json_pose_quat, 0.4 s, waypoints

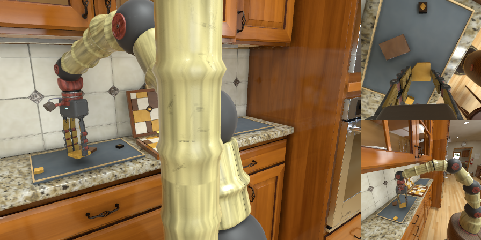R 664 -69 61, 1 0 -100, -99 -12 -1, 54. Base. Camera -121 322 351, 61 -76 -23, -78 -63 -2
{"arm": {"position": [0.664, -0.069, 0.061], "rotation": [0.005, -0.748, 0.663, -0.005], "gripper": 0.054}, "base": [0.000, 0.000, 0.000]}

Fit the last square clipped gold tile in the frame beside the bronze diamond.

{"arm": {"position": [0.566, -0.178, 0.074], "rotation": [0.002, -0.845, 0.535, -0.002], "gripper": 0.049}}
